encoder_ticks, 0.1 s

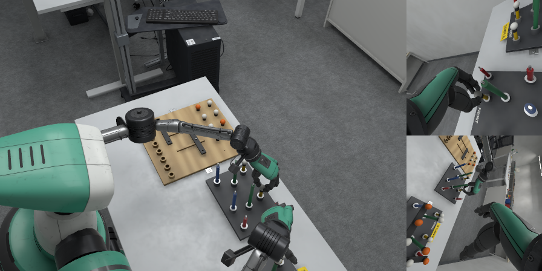R joints -1 114 39 103 121 -64 -57, 541 -309 328, 46 -27 -84, 31 94 -13, 96, tips 15 -12 123, 21 106 124, 4 106 125, -13 107 122, -28 104 102. L joints 94 12 -73 59 77 -60 -6, 676 -50 89, 0 0 -100, -64 77 0, 12, tips 15 -32 124, 24 -58 126, 6 -59 126, -10 -43 56, -22 -42 51. Torso joints 150. Base. Camera 180 -571 1211, 29 56 -78, 89 -45 1
2032,3344,2495,3217,3427,1323,1400,96,15,-12,123,21,106,124,4,106,125,-13,107,122,-28,104,102,3117,2179,1220,2723,2921,1360,1984,12,15,-32,124,24,-58,126,6,-59,126,-10,-43,56,-22,-42,51,150,0,0,2048

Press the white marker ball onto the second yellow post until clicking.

2031,3345,2495,3216,3427,1324,1400,96,15,-12,123,21,106,124,4,106,125,-13,107,122,-28,104,102,3117,2177,1219,2720,2921,1359,1982,15,15,-30,124,24,-61,126,6,-62,126,-11,-42,56,-21,-41,52,151,0,0,2048
